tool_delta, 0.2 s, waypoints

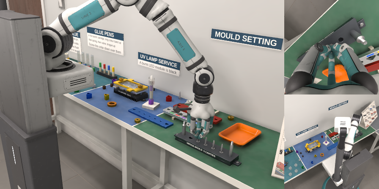R 233 583 1023, 0 100 0, 73 0 69, 2, tips 0 -9 145, 9 -3 145, 6 6 146, -5 7 145, -8 -4 146. Base. Camera 633, 0 37 93, 100 -1 0

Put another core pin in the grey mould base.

R500500501500500500499t500499500i502500500m499500500r500501500l498500500
